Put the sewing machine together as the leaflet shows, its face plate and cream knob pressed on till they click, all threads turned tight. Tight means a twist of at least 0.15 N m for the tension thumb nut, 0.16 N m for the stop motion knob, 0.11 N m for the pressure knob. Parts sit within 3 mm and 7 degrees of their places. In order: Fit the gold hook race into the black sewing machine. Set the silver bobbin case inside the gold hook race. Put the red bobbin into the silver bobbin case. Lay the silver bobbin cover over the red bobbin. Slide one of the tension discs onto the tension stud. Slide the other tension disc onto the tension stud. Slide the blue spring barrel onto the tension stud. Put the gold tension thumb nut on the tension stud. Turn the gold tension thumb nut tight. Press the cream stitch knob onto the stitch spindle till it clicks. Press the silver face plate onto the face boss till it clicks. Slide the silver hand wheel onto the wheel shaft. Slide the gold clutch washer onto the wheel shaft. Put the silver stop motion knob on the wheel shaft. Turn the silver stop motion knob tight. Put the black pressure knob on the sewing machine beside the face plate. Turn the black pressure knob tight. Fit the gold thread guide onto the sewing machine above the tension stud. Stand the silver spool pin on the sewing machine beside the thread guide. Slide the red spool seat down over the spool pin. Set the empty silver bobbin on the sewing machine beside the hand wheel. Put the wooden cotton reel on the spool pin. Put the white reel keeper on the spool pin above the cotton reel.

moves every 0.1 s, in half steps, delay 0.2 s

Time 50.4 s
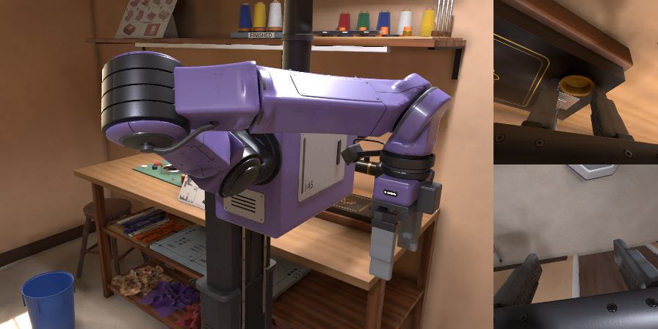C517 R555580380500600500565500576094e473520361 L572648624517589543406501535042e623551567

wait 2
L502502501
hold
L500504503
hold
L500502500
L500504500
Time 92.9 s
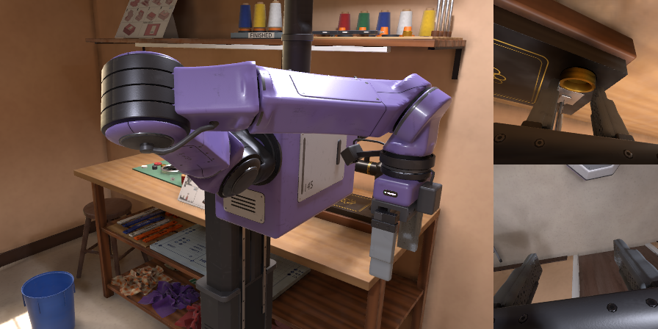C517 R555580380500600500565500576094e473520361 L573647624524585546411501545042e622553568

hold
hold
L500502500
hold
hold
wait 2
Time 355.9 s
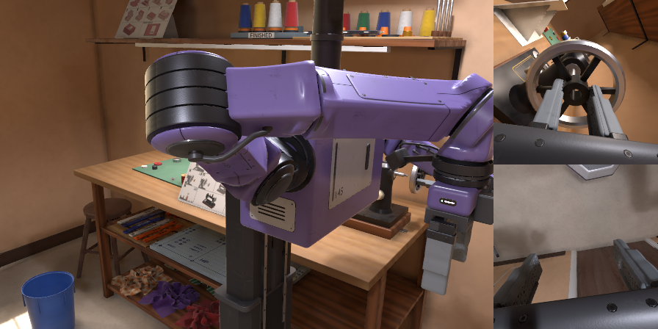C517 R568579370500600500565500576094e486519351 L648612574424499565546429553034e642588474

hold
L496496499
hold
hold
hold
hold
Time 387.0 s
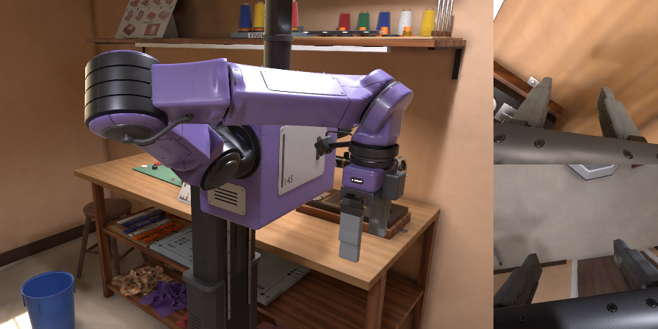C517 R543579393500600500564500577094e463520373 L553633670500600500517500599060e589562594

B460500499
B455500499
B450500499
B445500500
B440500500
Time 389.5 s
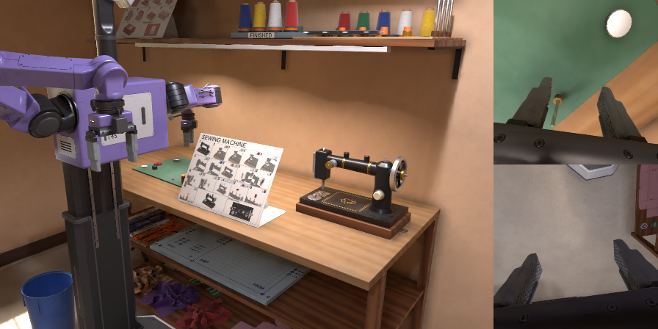C517 R417579499500600500564500576094e335520479 L429634775500600500518500598060e463562700

B461500500
B466500499
B472500500
B478500500
B484500500
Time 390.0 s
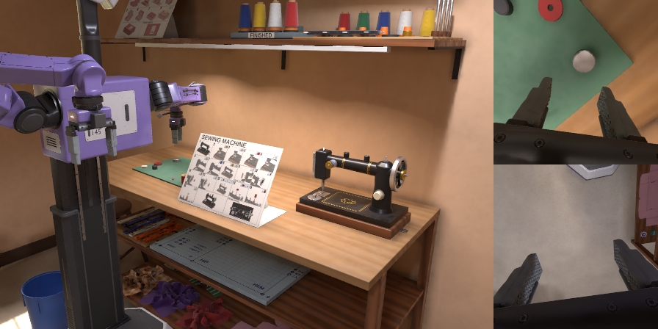C517 R401579511500600500565500576094e320520492 L414634787500600500518500598060e448562712

B491500500
hold
hold
hold
hold
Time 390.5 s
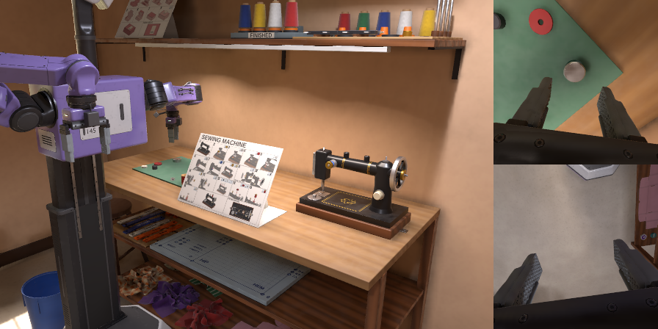C517 R398579514500600500565500576094e317520495 L410634790500600500518500598060e445562715

hold
hold
hold
hold
hold
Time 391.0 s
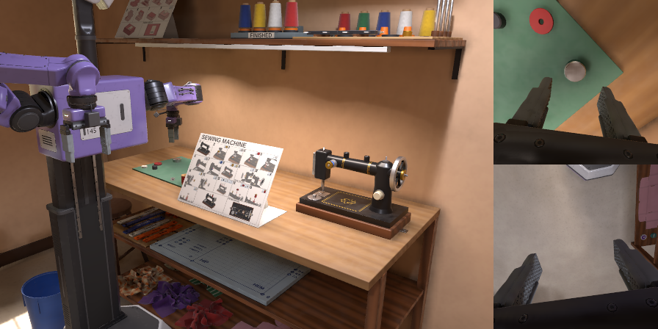C517 R398579514500600500564500576094e317520495 L410634790500600500518500598060e445562715

hold
hold
hold
L503510500
L504522498
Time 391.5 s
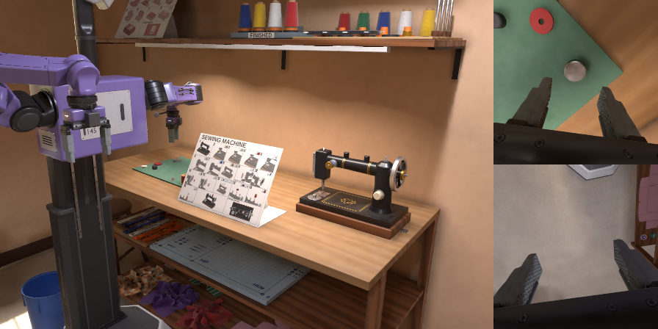C517 R398579514500600500564500576094e317520495 L410634790500600500518500598060e445562715

L507546498
L510566500
L511580498
L513586500500498500500
L511580498
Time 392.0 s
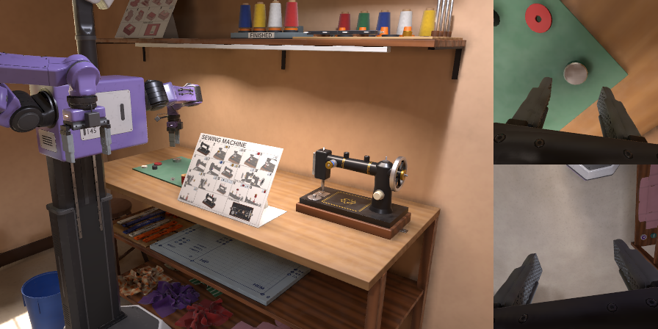C517 R398579514500600500564500576094e317520495 L412642790500600500518500598060e443564716

L506568499
L503550500
L501534498
L503520500
L500510500
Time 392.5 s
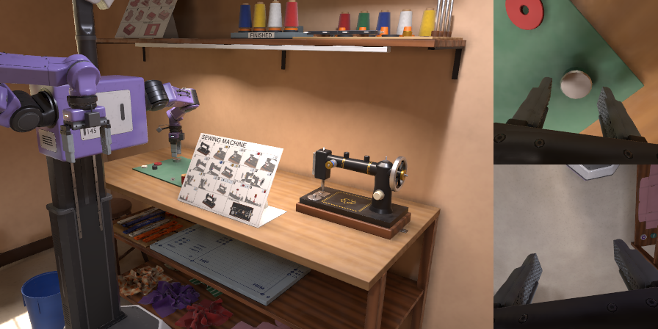C517 R398579514500600500564500576094e317520495 L413656790500600500517500599060e440569716

hold
hold
hold
L500504500
L500510500
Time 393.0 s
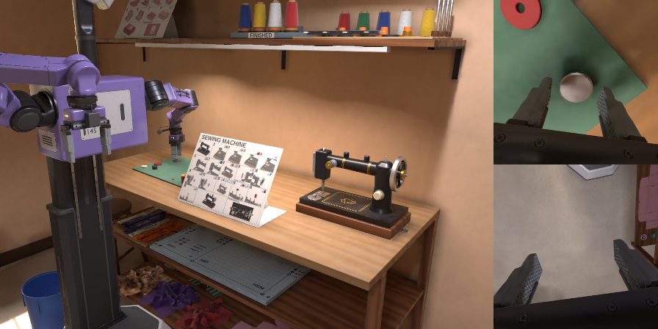C517 R398579514500600500564500576094e317520495 L413656790500600500517500599060e439569716

L500518500
L500524500
L500524500
L500520500
L500512500
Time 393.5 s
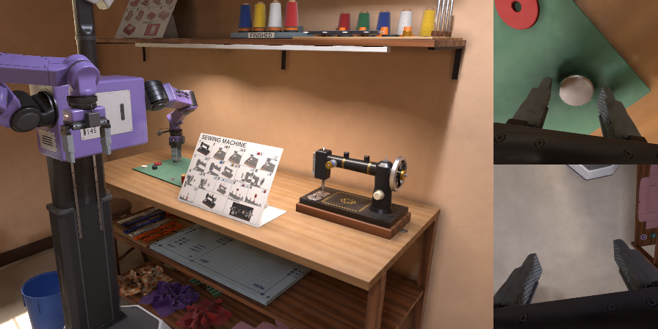C517 R398579514500600500564500576094e317520495 L413660790500600500517500599060e437571717

hold
hold
L500502500500500500460
L500502500500500500460
L500500500500500500460
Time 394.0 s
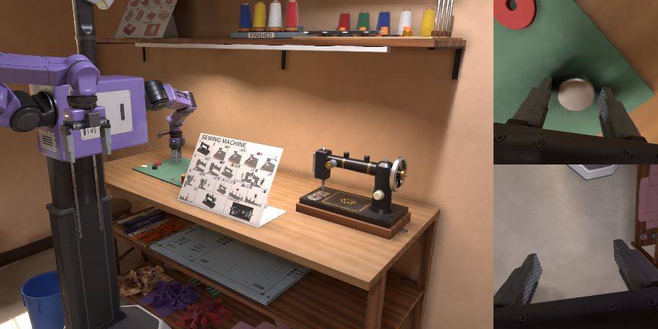C517 R398579514500600500564500576094e317520495 L413661790500600500517500599058e437572717

L500500500501500498490
L500500500500500500490
L500500500500500500490
hold
hold
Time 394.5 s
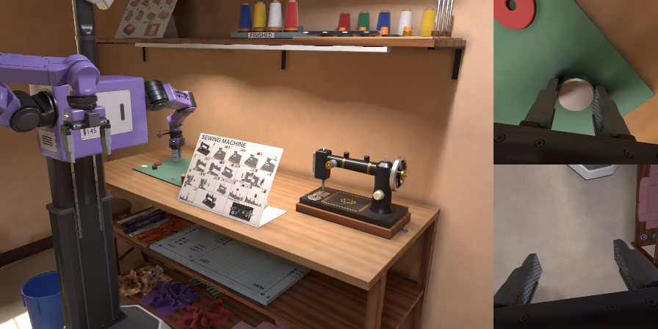C517 R398579514500600500564500576094e317520495 L413661790500600500517500599045e437572717

hold
hold
hold
hold
hold
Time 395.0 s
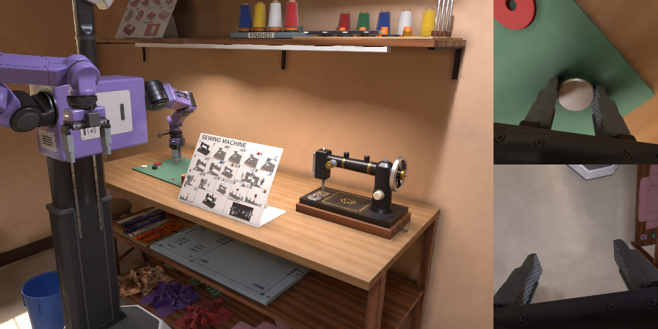C517 R398579514500600500564500576094e317520495 L413661790500600500517500599045e436572717

hold
hold
hold
hold
L500494500
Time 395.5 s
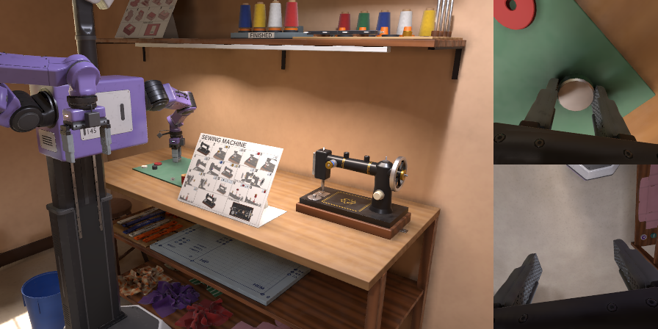C517 R398579514500600500564500576094e317520495 L413661790500600500517500599045e436572717

L500484500
L501464498
L504444495502502501500
L516426482507508508500
L534414465512514517500
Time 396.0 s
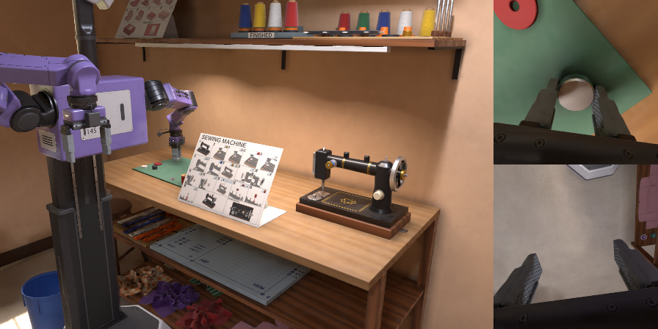C517 R398579514500600500564500576094e317520495 L414656790500600501518499598045e439569716

L558408441519522527500
L575406419525530539500e658382394
L587406403526536548500
L592404396527538553500
L593402395526538555500
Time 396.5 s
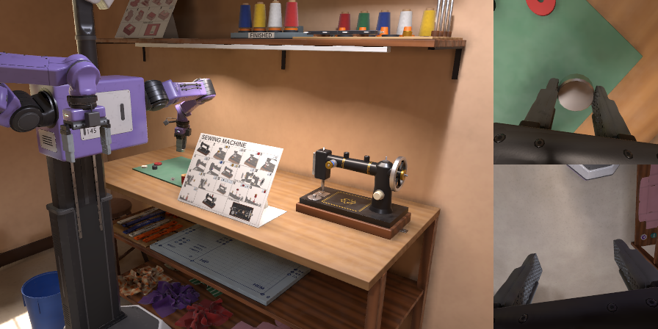C517 R399579514500600500565500576094e317520495 L426639777480597517535490593045e465551702

L594402396525538557500
L597404395521536559500
L598404394520534560500e569528281
L597404393519532565500
L594404393518530566500
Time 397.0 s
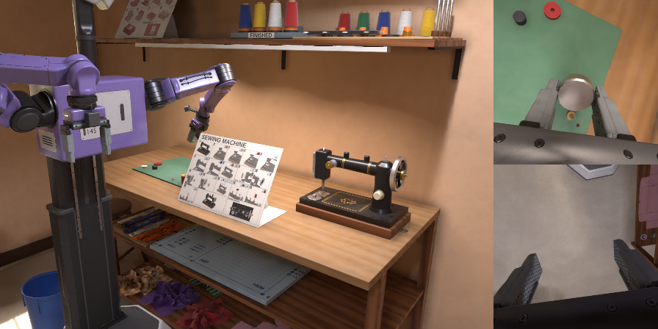C517 R398579514500600500564500576094e317520495 L442622759457582537557493582045e485540666

L594404393516526568500
L596402394515524567500e478576330
L598402394514520568500e468570357
L601400394512518570500e460560377
L602398392512516570500e460550401
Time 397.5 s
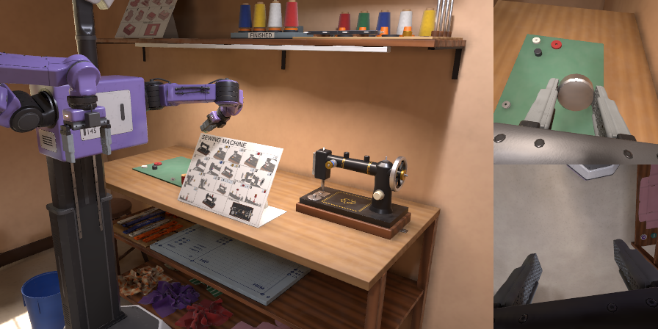C517 R398579514500600500564500576094e317520495 L461603739435553555570513570045e485553628

L604396393511514571500e464538425
L603396395509510570500e470530444
L599402400509508567500
L584416416508506556500
L564438436507504543500
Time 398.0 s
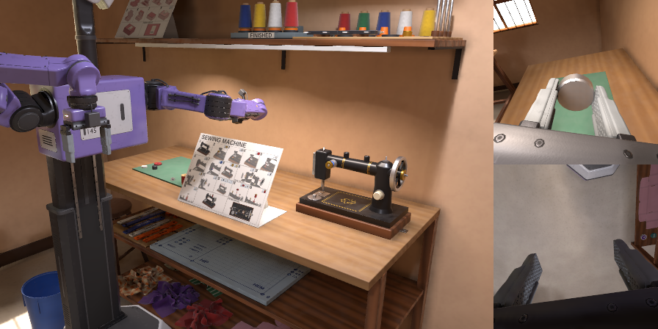C517 R398579514500600500564500576094e317519494 L482582717424513564563543565045e478560613

L540460460
hold
hold
L501496498
hold
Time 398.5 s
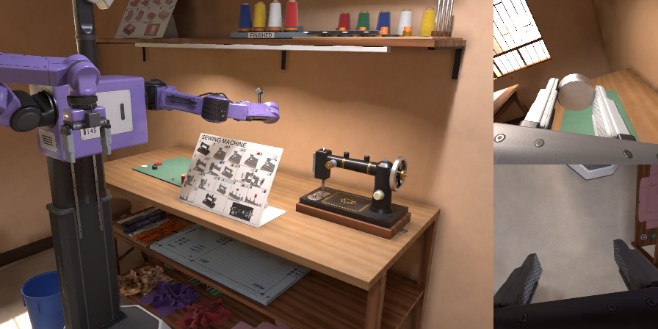C517 R398579514500600500564500576094e317519494 L489576710424501565557550566045e477561611

hold
hold
hold
B503500500
B509500500
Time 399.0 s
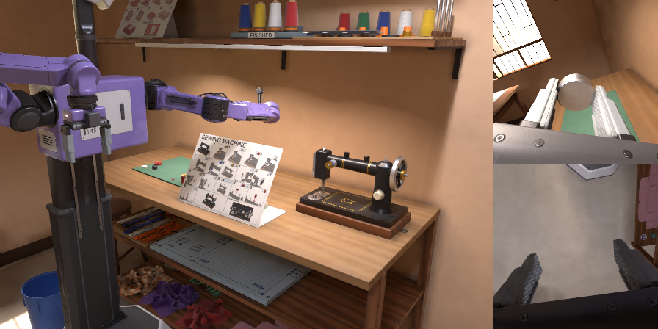C517 R398579514500600500564500576094e317519494 L489576710424500565557550566045e477561611

B516500500
B522500500
B528500500
B533500500
B538500500
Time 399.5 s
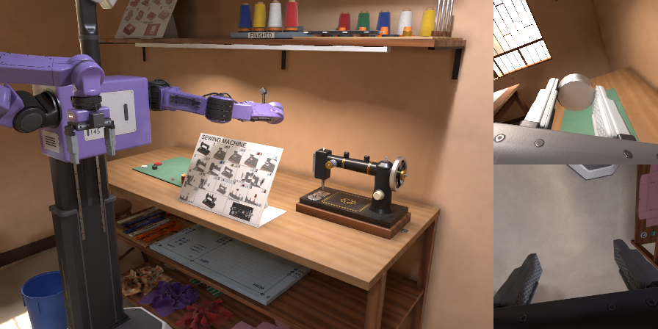C517 R405579508500600500565500576094e323519489 L495576704424501565557550566045e484561605

B543500500
B549500500
B553500500
B557500500
B561500500
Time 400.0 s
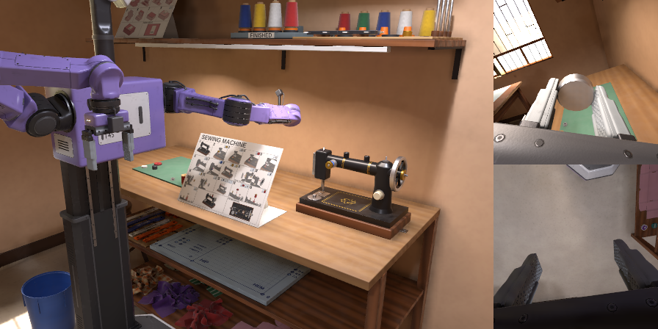C517 R422579494500600500565500576094e341519474 L513576690424501565557550566045e501561590

B565500500
B568500500
B570500500
B573500500
B575500500
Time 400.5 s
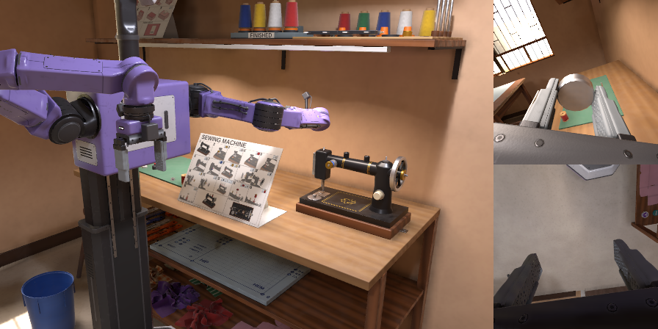C517 R448579472500600500565500576094e367519452 L539576668424501565557550566045e527561569

B577500500
B577500500
B578500500
B578500500
B578500500
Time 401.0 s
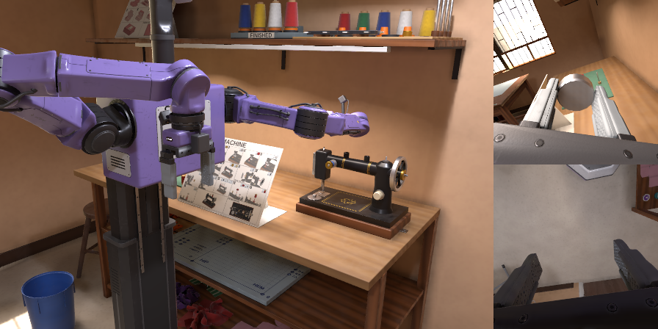C517 R479579446500600500565500576094e397519427 L569576642424500565557550566045e557561543

B577500500
B576500500
B574500500
B572500500
B569500500
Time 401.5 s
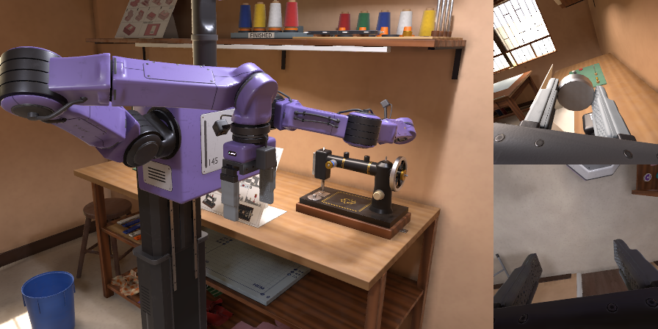C517 R512579418500600500565500576094e427519401 L602576614424500565557550566045e587561517

B566500500
B563500500
B559500500
B555500500
B551500500
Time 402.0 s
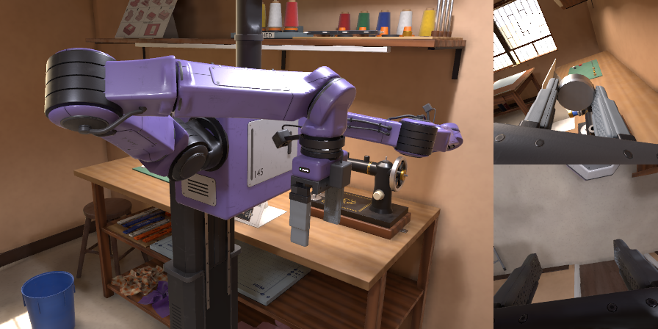C517 R535579398500600500565500576094e453519379 L625576594424500565557550566045e613561495

B546500500
B541500500
B535500500
B530500500
B525500500
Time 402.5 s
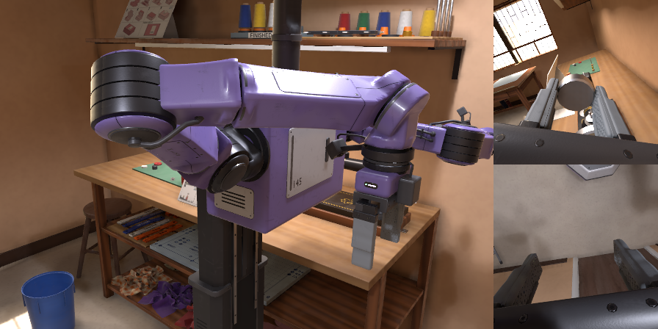C517 R553579383500600500565500576094e471519364 L643576579424500565557550566045e631561481

B519500500
B513500500
B507500500
hold
hold
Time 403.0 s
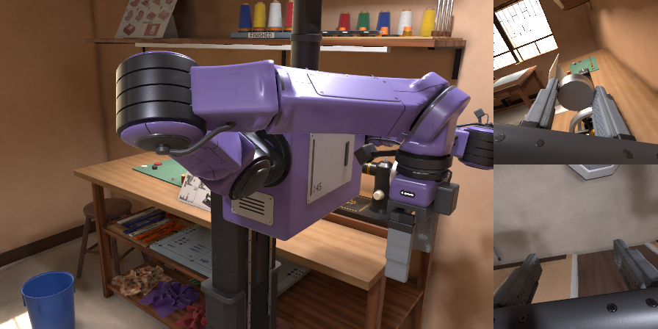C517 R560579377500600500565500576094e478519358 L650576573424500565557550566045e638561475

hold
hold
hold
hold
hold
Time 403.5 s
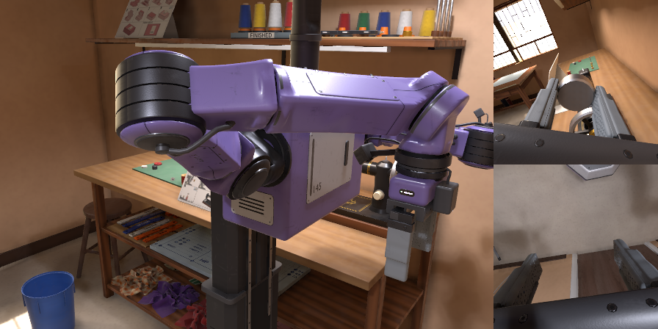C517 R559579378500600500565500576094e477519358 L649576574424500565557550566045e638561475

hold
hold
hold
L500514500
L498532499
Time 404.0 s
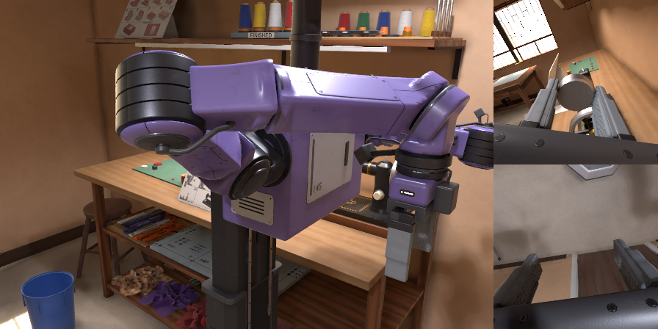C517 R559579378500600500565500576094e477519358 L649576574424500565557550566045e638561475

L497564500
L497592500e502544514
L496618502500498500500e501556521
L494630501e502562527
L492632504e501564531
